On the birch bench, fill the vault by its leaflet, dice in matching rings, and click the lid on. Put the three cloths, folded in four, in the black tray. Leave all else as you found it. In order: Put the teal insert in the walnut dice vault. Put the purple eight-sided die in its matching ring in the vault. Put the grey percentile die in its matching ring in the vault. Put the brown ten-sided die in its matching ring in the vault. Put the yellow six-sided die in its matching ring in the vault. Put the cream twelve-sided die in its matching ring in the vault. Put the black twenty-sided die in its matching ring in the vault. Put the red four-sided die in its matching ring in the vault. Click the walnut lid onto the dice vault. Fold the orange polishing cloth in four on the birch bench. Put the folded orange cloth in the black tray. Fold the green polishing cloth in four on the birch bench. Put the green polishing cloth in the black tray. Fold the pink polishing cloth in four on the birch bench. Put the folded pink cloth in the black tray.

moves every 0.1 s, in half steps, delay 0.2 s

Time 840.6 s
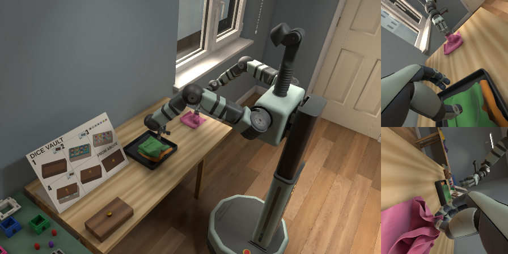C538 R532781647454587484473469409000t514535603i520546604m504545604r492536547e597700660 L482763565503600509474509404040t513487604i520434605m505434605r491467555e517673527

R510504498498504494500
R510506498498504494500
R510508498498504494500
R510508498498504494500
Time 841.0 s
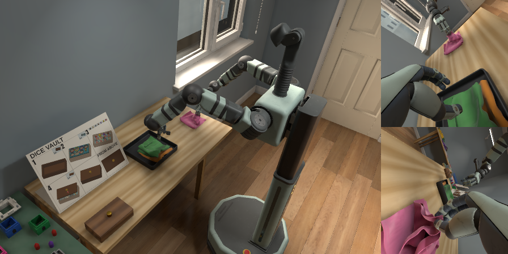C538 R534782646458589484470469410000t514535603i520546604m504545604r492536547e597699659 L482763565503600509474509404040t513487604i520434605m505434605r491467555e517673527

R510506498497502495500
R510506498497502495500
R509508499497504492500
R509508499497504492500
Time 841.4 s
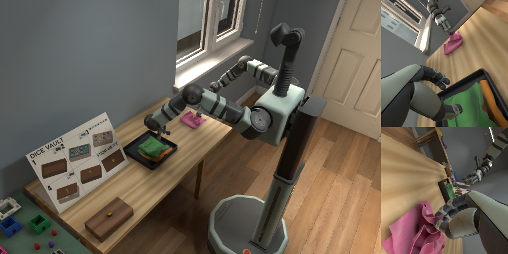C538 R536784645461591483466469411000t514535603i520546604m504545604r492536547e597699660 L482763565503600509474509404040t513487604i520434605m505434605r491467555e517673527

R510506498498502494500
R512506499498504494500
R510506500498504494500
R508508501497504495500
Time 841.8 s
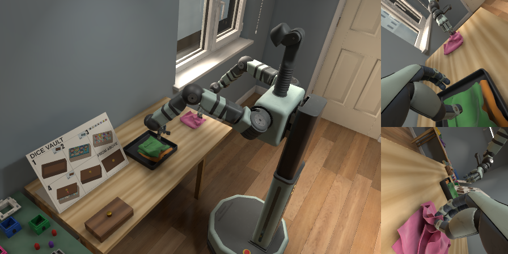C538 R537786645465592482462469413000t514535603i520546604m504545604r492536547e597699660 L482763565503600509474509404040t513487604i520434605m505434605r491467555e517673527

R510508503497502495500
R508508504497504495500
R507506507497504495500
R509506509497504495500
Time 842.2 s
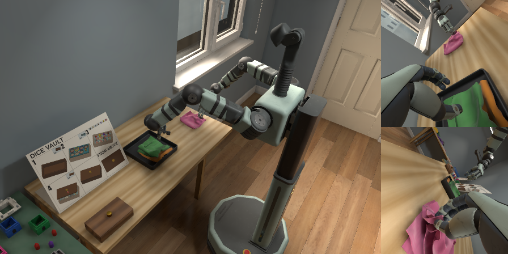C538 R539788646469593481459469414000t514535603i520546604m504545604r492536547e598701660 L482763565503600509474509404040t513487604i520434605m505434605r491467555e517673527

R509506509495504496500
R507508510496504498500
R507508510495504496500
R505506511497504495500
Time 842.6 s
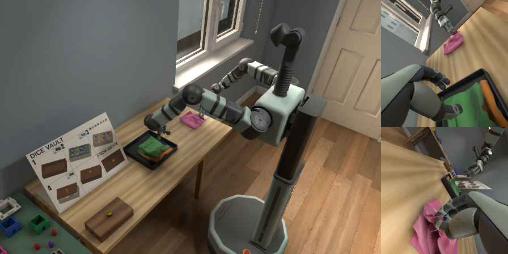C538 R540790648471593479455467417000t514535603i520546604m504545604r492536547e599703661 L482763565503600509474509404040t513487604i520434605m505434605r491467555e517673527

R506504513497504495500
R507502510496504498500
R506502508496504498500
R503502505
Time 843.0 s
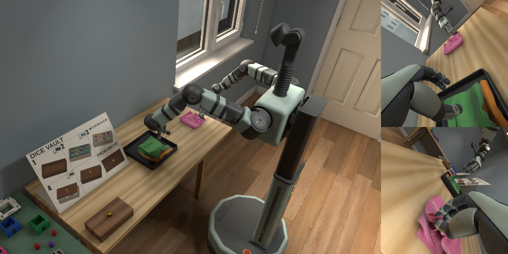C538 R541791651474594477451467419000t514535603i520546604m504545604r492536547e601706663 L482763565503600509474509404040t513487604i520434605m505434605r491467555e517673527

hold
hold
hold
hold
hold
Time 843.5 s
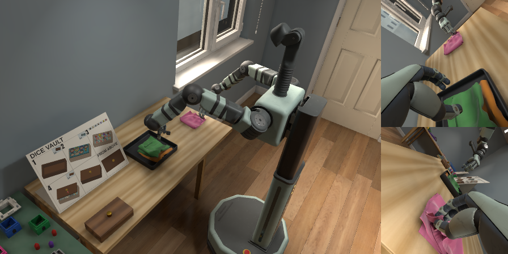C538 R541792651474594476450466420000t514535603i520546604m504545604r492536547e602708663 L482763565503600509474509404040t513487604i520434605m505434605r491467555e517673527

R503498500
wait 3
R504498499499500498500t500509496i499495498m500497498r500500501
R504498499500500497500t500499500i499502500m501503500r500499504
R506496501500502497500t499489502i500510501m501511501r500499504
R506494501502502496500t499485502i500512501m501513501r500498506
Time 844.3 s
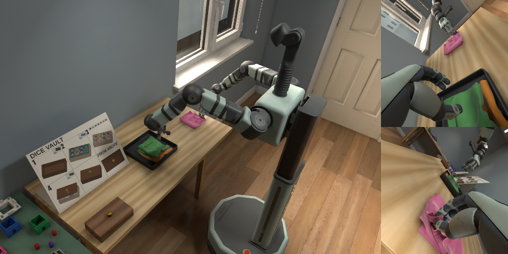C538 R541792652475594476450466420000t514535603i520546604m504545604r492536547e602708664 L482763565503600509474509404040t513487604i520434605m505434605r491467555e517673527

R506494501501500494500t499486501r500498506
R506496501501500494500t500493500r500499504
R504498502502500496500t500497500r500500502
hold
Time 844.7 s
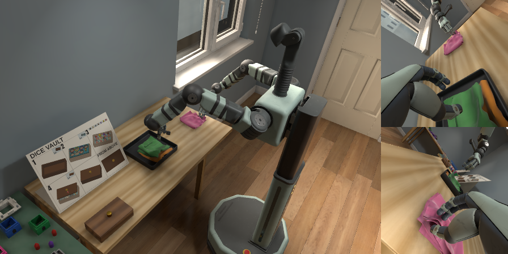C538 R542791652478595477448468420022t513523604i520558605m505557605r492534553e602706663 L482763565503600509474509404040t513487604i520434605m505434605r491467555e517673527

R504496499502500499500
hold
R502498499
hold
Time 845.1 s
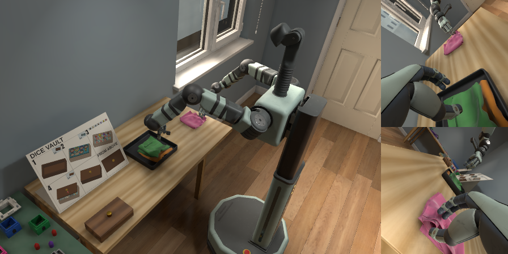C538 R543791653480595478447470420027t513520604i520559605m505559605r492534555e602705663 L482763565503600508474509404040t513487604i520434605m505434605r491467555e517673527

hold
hold
R506498501
R507498503500502497500
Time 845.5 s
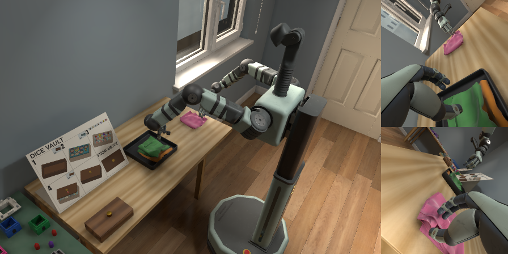C538 R542791653480595478447471420027t513519604i520559605m505559605r492534555e602705663 L482763565503600509474509404040t513487604i520434605m505434605r491467555e517673527

R509498506504502495500
R510496508505500494500
R510496508504500495500
R509496509504502495500
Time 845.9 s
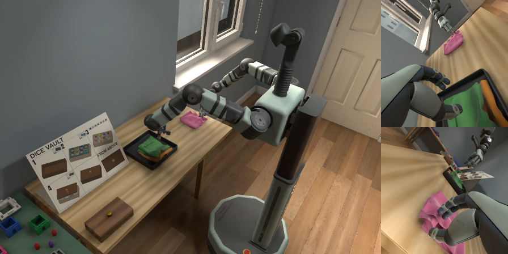C538 R544791654482596480446473420027t513520604i520559605m505559605r492534555e601704663 L482763565503600508474509404040t513487604i520434605m505434605r491467555e517673527

R510498510504502492500
R510498508504502492500
R511498509504502495500
R510496510504502495500
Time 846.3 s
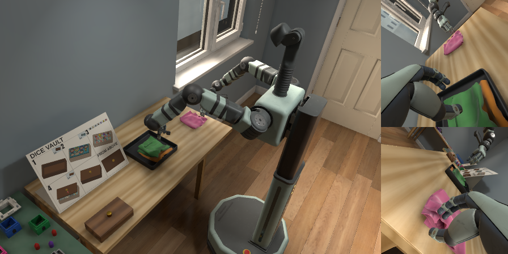C538 R545791657486598483444478420027t513520604i520559605m505559605r492534555e601702663 L482763565503600509474509404040t513487604i520434605m505434605r491467555e517673527

R509496513504502495500
R509496513504502495500
R510494515503502498500
R510492518503502498500
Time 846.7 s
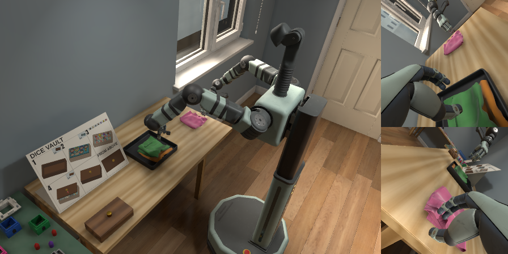C538 R547790659490598486442482421027t513520604i520559605m505559605r492534555e601699663 L482763565503600509474509404040t513487604i520434605m505434605r491467555e517673527

R507492517503504498500
R504490517
R503488515502504499500
R503484515
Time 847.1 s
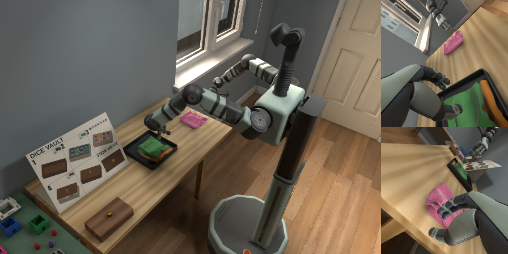C538 R548789663491599488440485422027t513520604i520559605m505559605r492534555e602698663 L482763565503600509474509404040t513487604i520434605m505434605r491467555e517673527

R502484513500504500500
R500482514
R500486510500502500500
R499490506
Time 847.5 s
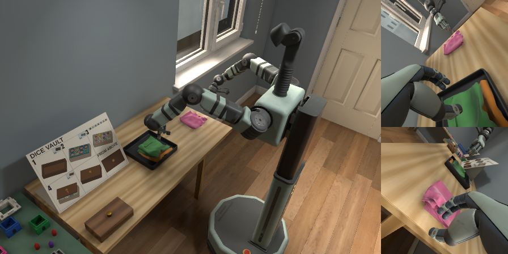C538 R548786667492599489438486423027t513520604i520559605m505559605r492534555e603696664 L482763565503600509474509404040t513487604i520434605m505434605r491467555e517673527

R501494502
hold
hold
hold
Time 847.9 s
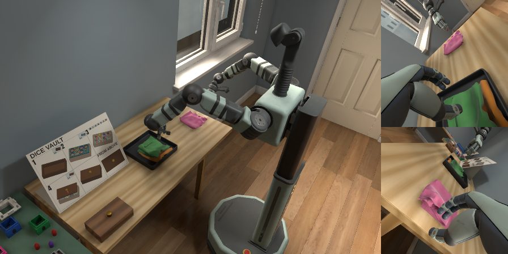C538 R548784668492599489437486423027t513520604i520559605m505559605r492534555e604696665 L482763565503600508474509404040t513487604i520434605m505434605r491467555e517673527

R504496499500504500500 L509500509500502500500
R507494500500506500500 L515502521500504500500
R511490502501506502500 L522504536500506500500
R514488502501508502500 L525506543500508500500
R516488501500510500500 L528506547503508500500
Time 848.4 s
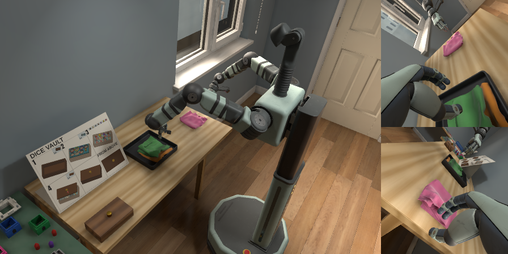C538 R549784668491599489435486425027t513520604i520559605m505559605r492534555e604695665 L484764568503600508472509404040t513487604i520434605m505434605r491467555e518673529

R516488501500510500500 L528506547503508500500
R516488501500508500500 L529506545502508499500
R516486501500508500500 L528506547500508500500
R514486502500508500500 L527506545500508500500
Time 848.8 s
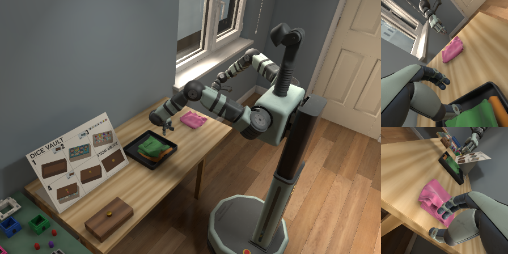C538 R551781669490599490430486430027t513520604i520559605m505559605r492534555e606690665 L490765578504599509466510406040t513487604i520434605m505434605r491467555e519674535

R514488502500510500500 L528506547502510499500
R516488501500510500500 L528506547503510500500
R514488500500508500500 L527506545501508502500
R513486501500508500500 L527506545500508500500
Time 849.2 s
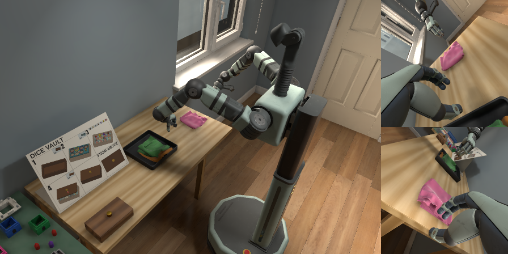C538 R554779670489599491426486435027t513520604i520559605m505559605r492534555e607685665 L495767589505599510460511409040t513487604i520434605m505434605r491467555e520675541

R514488500500508500500 L527506545502508499500
R514488500500510500500 L528506547502508499500
R513488498500510500500 L528506544503508500500
R513488498500508500500 L527506545503508500500
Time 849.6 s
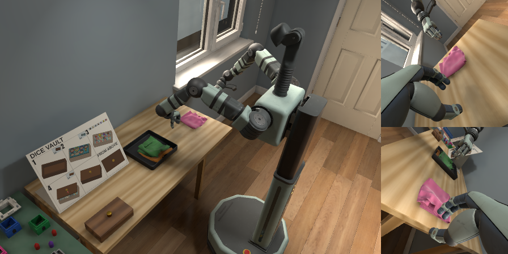C538 R557777671489599492422486439027t513520604i520559605m505559605r492534555e609681665 L500769598506599510455511411040t513487604i520434605m505434605r491467555e522677547

R515490497500508500500 L527508545500508500500
R512488496500510500500 L527512545500508500500
R512488496500510500500 L527514542503508500500
R512488496500508500500 L526516540502508499500
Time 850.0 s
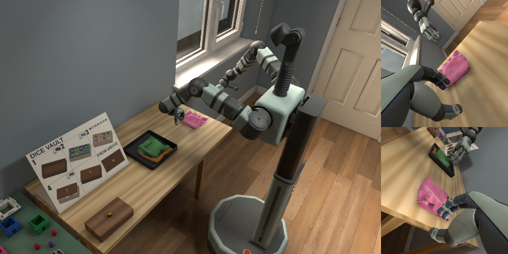C538 R560774671488599492418486445027t513520604i520559605m505559605r492534555e611677664 L506771608506599510450512414040t513487604i520434605m505434605r491467555e524680553

R514490495500508500500 L526518540500508500500
R514490495500508500500 L524520542500506500500
R514490495500510500500 L524520542503506500500
R512488496500510500500 L525522539503506500500
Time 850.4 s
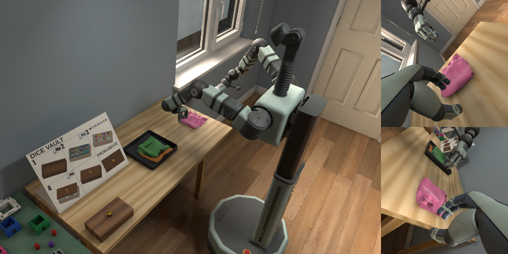C538 R562772670487599493414486451027t513520604i520559605m505559605r492534555e612673663 L511775618507599510445512418040t513487604i520434605m505434605r491467555e525685558

R511488495500508500500 L525522539502506499500
R513490494500508500500 L525522539502506499500
R514490495500510500500 L525522539500506500500
R514490495500510500500 L522524536501506502500
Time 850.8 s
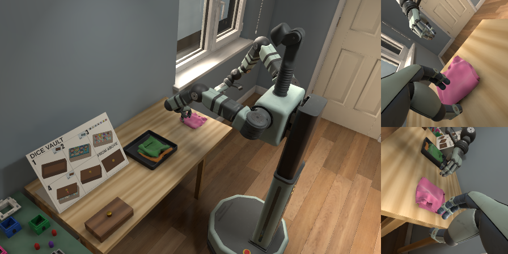C538 R565770670487599494411485456027t513520604i520559605m505559605r492534555e614670663 L516779627508599511441513420040t513487604i520434605m505434605r491467555e527693562

R511488495500508500500 L519528531503506500500
R513488494500508500500 L515534521502506499500
R511488495500508500500 L513538515500504500500
R509492496500506500500 L509534509500502500500
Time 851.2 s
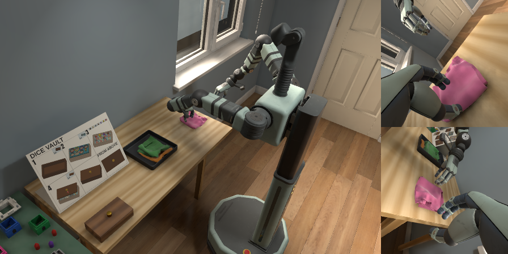C538 R567768670486599495408485463027t513520604i520559605m505559605r492534555e616667662 L520786635509599511437514423040t513487604i520434605m505434605r491467555e529703565

R508494497500504500500 L506524501500502500500
L502512496
hold
hold
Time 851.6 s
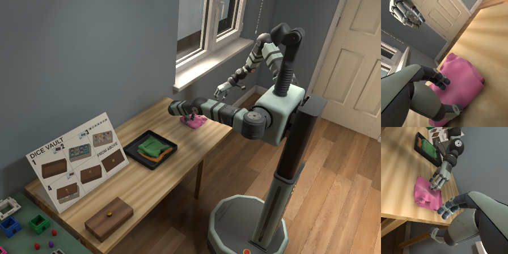C538 R569767670486599495407485467027t513520604i520559605m505559605r492534555e618665661 L522792637509599510436514425040t513487604i520434605m505434605r491467555e530714565

L502498496
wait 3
L503498493
R499498496 L501496492
hold
hold
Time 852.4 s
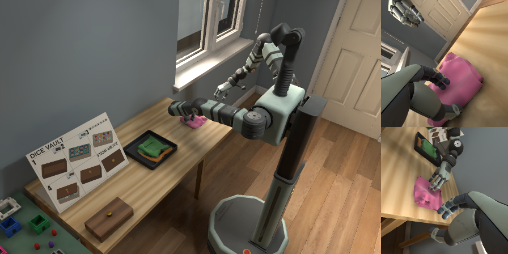C538 R569767670486599495407485467027t513520604i520559605m505559605r492534555e618665661 L522793637509599510436514424040t513487604i520434605m505434605r491467555e530715565

hold
L502502496
L502506496503500500500
L502508496
L503506498
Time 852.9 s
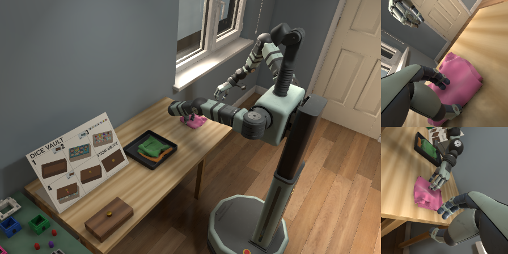C538 R569767669486599495407485467027t513520604i520559605m505559605r492534555e617665661 L521793636509599510436514425040t513487604i520434605m505434605r491467555e530715565

hold
hold
hold
L502498496
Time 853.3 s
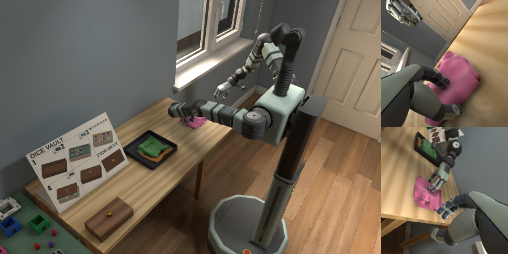C538 R569767669486599495407485467027t513520604i520559605m505559605r492534555e617665661 L521794637509599511436514425040t513487604i520434605m505434605r491467555e530717565

L502502496
L504504495
L504504495
L505504497
L505504497
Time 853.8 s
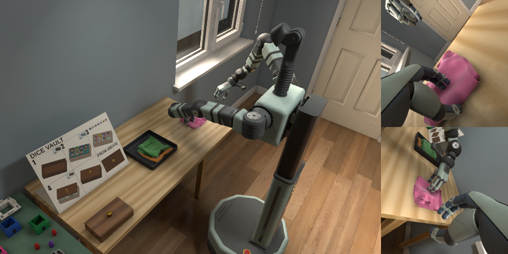C538 R569767669486599495407485467027t513520604i520559605m505559605r492534555e618665661 L521795637509599511436514425040t513487604i520434605m505434605r491467555e530717565

hold
hold
hold
hold
hold
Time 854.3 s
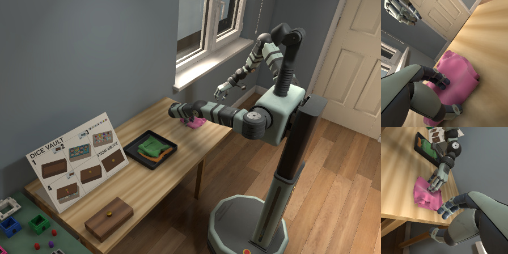C538 R569767669486599495407485467027t513520604i520559605m505559605r492534555e617665661 L521795637509599511436514425041t513487604i520434605m505434605r491467555e531718565

L505504497500500500500t500496500i500504500m500504500
L506504498497500502500t500492500i500507500m500507500
L507504500t500489500i500510500m500505500
L507502500t500495500i500505500m500506500
L507502500t500496500i500504500m500505500
L507502500t500496500i500502500
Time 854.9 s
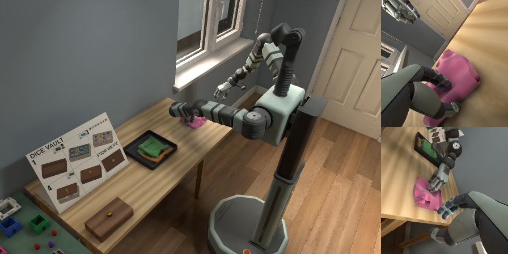C538 R569767669486599495407485467027t513520604i520559605m505559605r492534555e617665661 L522795637507599509436512424028t513481605i520442606m505440605r491467555e531717566

L509502499
L509502499t500497499i500502499m500502499
L508502501t501492498i500505499m500505498r500500499
Lt501487496i499507498m500507497r500500497
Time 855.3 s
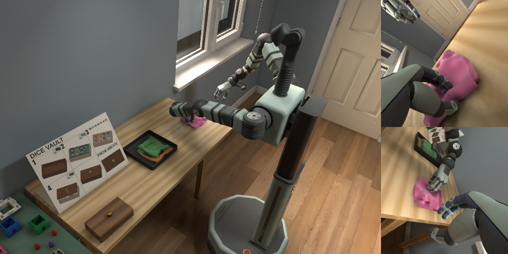C538 R569767669486599495407485467027t513520604i520559605m505559605r492534555e617665661 L522795638507599509436512424022t512479605i520445605m505445605r491467555e531717566

L506500498t501487497i499507499m500507498
hold
Lt500497499m500502500r500500498
Lt500500501i500501500m500501501r500500498
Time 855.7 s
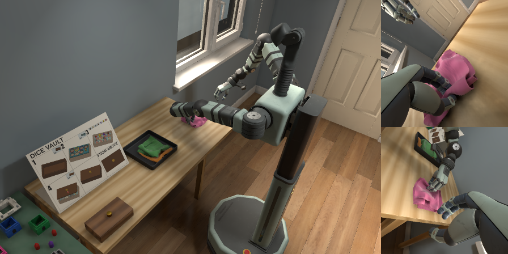C538 R569767669486599495407485467027t513520604i520559605m505559605r492534555e618665661 L523796639508599509436512424005t514469602i519452604m505451603r491467553e532718566

Lt500502501m500500501r500500498
Lt500498500i500502500m500502500r500499498
Lt501491497i499506498m499505498
Lt501489496i499507498m499506498r500499498
Lt501489496m500506498
Lr500499498
Li499506498
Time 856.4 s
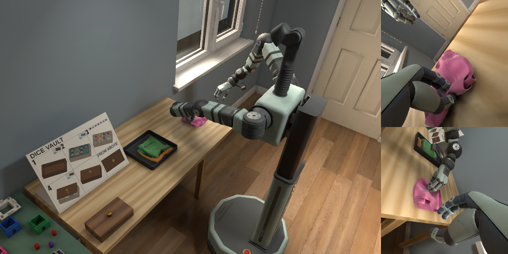C538 R569767669486599495407485467027t513520604i520559605m505559605r492534555e617665661 L523796639508599509436512424001t513467602i519454604m505454604r491465549e532718566

Lt501489496m499506498r500499499
Li499507498
hold
Lt501488496
Li499507497m500506497
Lt501487495
Lm500507497
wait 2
L502490496
L503484498
